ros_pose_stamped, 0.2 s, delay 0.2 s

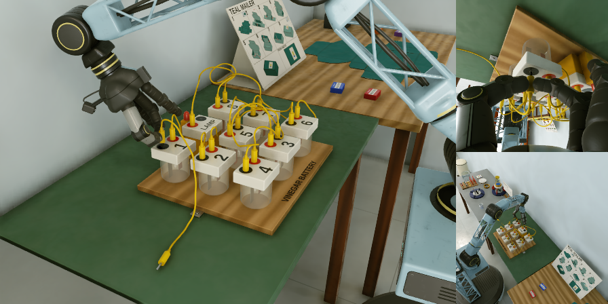R 718 131 123, -48 -19 -86, 37 -93 -1, 5, tips 0 -17 159, 30 97 175, 0 11 161, -30 107 171. Base. Camera 215 894 598, 35 -80 -50, -92 -40 0
pose: {position: {x: 0.7178, y: 0.1308, z: 0.1235}, orientation: {x: 0.946, y: 0.183, z: -0.264, w: 0.048}}
gripper: {position: 0.0045}
thumb: {thumb_x: 0.0000, thumb_y: -0.0166, thumb_z: 0.1591}
index: {index_x: 0.0303, index_y: 0.0968, index_z: 0.1752}
middle: {middle_x: 0.0000, middle_y: 0.0112, middle_z: 0.1612}
ring: {ring_x: -0.0303, ring_y: 0.1067, ring_z: 0.1711}
base: {forward: 0.0000, left: 0.0000, turn_left: 0.000}

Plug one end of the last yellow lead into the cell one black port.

pose: {position: {x: 0.7162, y: 0.1304, z: 0.1128}, orientation: {x: 0.946, y: 0.183, z: -0.264, w: 0.048}}
gripper: {position: 0.0000}
thumb: {thumb_x: 0.0000, thumb_y: 0.0047, thumb_z: 0.1445}
index: {index_x: 0.0303, index_y: 0.0948, index_z: 0.1760}
middle: {middle_x: 0.0000, middle_y: -0.0204, middle_z: 0.1368}
ring: {ring_x: -0.0303, ring_y: 0.1087, ring_z: 0.1695}
